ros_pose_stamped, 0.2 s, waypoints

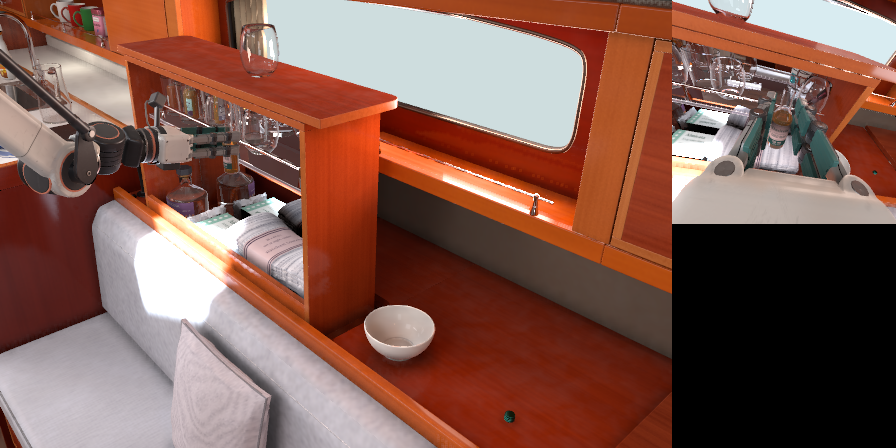R 727 -361 431, 70 -69 -18, -71 -71 0, 29. Camera -475 -679 867, 89 7 -46, 8 -100 0
pose: {position: {x: 0.7265, y: -0.3608, z: 0.4309}, orientation: {x: 0.708, y: -0.294, z: 0.594, w: 0.244}}
gripper: {position: 0.0286}

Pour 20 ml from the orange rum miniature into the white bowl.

pose: {position: {x: 0.7139, y: -0.3694, z: 0.4206}, orientation: {x: 0.708, y: -0.295, z: 0.593, w: 0.245}}
gripper: {position: 0.0181}
